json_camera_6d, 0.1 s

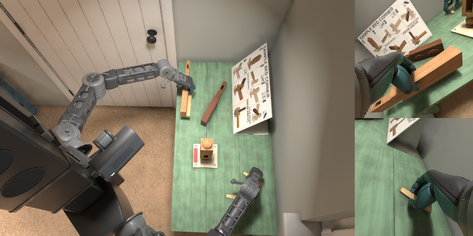R 381 310 1656, 4 36 93, 56 -78 28, 15, tips 16 34 122, 23 64 124, 6 65 123, -10 40 62. L 45 -152 1751, 4 37 93, -99 -9 8, 26, tips 16 -26 124, 23 -67 125, 6 -66 125, -10 -43 56. Base. Camera 2442, -4 -37 -93
{"right": {"position": [0.381, 0.310, 1.656], "rotation": [-0.829, -0.507, 0.237, 0.558, -0.782, 0.278], "gripper": 0.015, "thumb": [0.016, 0.034, 0.122], "index": [0.023, 0.064, 0.124], "middle": [0.006, 0.065, 0.123], "ring": [-0.010, 0.040, 0.062]}, "left": {"position": [0.045, -0.152, 1.751], "rotation": [-0.118, 0.926, -0.359, -0.992, -0.094, 0.082], "gripper": 0.026, "thumb": [0.016, -0.026, 0.124], "index": [0.023, -0.067, 0.125], "middle": [0.006, -0.066, 0.125], "ring": [-0.010, -0.043, 0.056]}, "base": [0.000, 0.000, 0.000]}

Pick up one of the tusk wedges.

{"right": {"position": [0.379, 0.310, 1.654], "rotation": [-0.829, -0.507, 0.238, 0.558, -0.781, 0.280], "gripper": 0.000, "thumb": [0.017, 0.043, 0.120], "index": [0.023, 0.059, 0.123], "middle": [0.006, 0.060, 0.122], "ring": [-0.010, 0.040, 0.060]}, "left": {"position": [0.045, -0.153, 1.749], "rotation": [-0.118, 0.926, -0.358, -0.992, -0.094, 0.082], "gripper": 0.011, "thumb": [0.019, -0.060, 0.110], "index": [0.021, -0.048, 0.119], "middle": [0.005, -0.048, 0.118], "ring": [-0.010, -0.043, 0.056]}, "base": [0.000, 0.000, 0.000]}
